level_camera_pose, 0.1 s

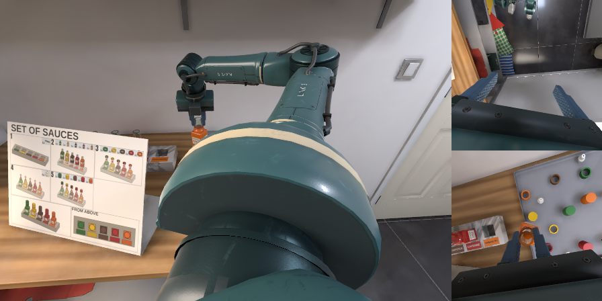R -95 345 639, -2 94 35, 100 0 5, 25. L -463 143 -165, 0 100 0, -25 0 -97, 110. Base. Head -76 36. Camera 1397, 0 59 81, 100 0 0
R476586410498594535600500505025 L384536209500600500475500403110 B500500500 E500500

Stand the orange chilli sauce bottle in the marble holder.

R465585411492594534598500521015
